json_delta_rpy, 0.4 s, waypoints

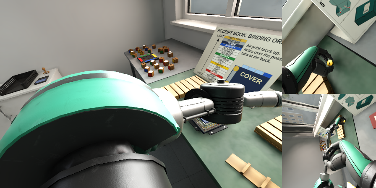R 424 -122 1137, -28 93 25, 70 38 -60, 19, tips 15 30 124, 24 64 125, 6 64 125, -10 40 66, -22 39 59. L 735 103 782, 1 3 -100, -96 29 0, 16, tips 15 -32 124, 25 -63 125, 5 -63 124, -10 -40 61, -21 -40 56. Base. Head 73 34. Camera 111 84 1249, 13 79 -60, 94 -30 -18

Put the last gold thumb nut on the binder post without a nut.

{"right": {"position": {"x": -0.7, "y": 0.4, "z": 0.3}, "thumb": {"thumb_x": 0.2, "thumb_y": 0.3, "thumb_z": 0.0}, "index": {"index_x": 0.0, "index_y": -0.2, "index_z": 0.0}, "middle": {"middle_x": 0.0, "middle_y": -0.2, "middle_z": 0.0}, "little": {"little_x": 0.3, "little_y": 0.0, "little_z": -0.1}}, "left": {"position": {"x": -54.0, "y": -1.0, "z": 11.0}, "rotation": {"roll": 0.0, "pitch": 0.1, "yaw": 0.0}, "grip": 0.02, "thumb": {"thumb_x": 1.0, "thumb_y": -8.7, "thumb_z": -1.9}, "index": {"index_x": -1.8, "index_y": 6.9, "index_z": -1.5}, "middle": {"middle_x": 1.1, "middle_y": 2.6, "middle_z": -0.6}, "ring": {"ring_x": 0.1, "ring_y": -0.8, "ring_z": -4.7}, "little": {"little_x": -0.2, "little_y": -0.8, "little_z": -2.7}}, "head": {"pan": -0.2, "tilt": 0.0}}
